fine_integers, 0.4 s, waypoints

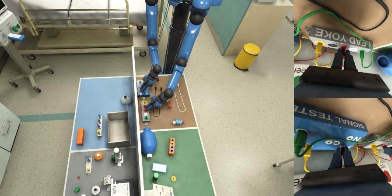R 619 87 60, 61 -22 -76, 34 94 1, 13. L 753 233 61, 59 -45 -67, 64 77 4, 13. Base. Camera 1400 614 1338, -48 -29 -83, -57 82 4
61947,8701,5979,4314,23993,-1430,1267,75342,23252,6081,8076,21773,-3042,1271,0,0,0

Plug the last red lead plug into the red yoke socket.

62241,8530,6047,4291,24095,-1533,0,75541,23048,6241,8056,21853,-3125,0,-21,18,9
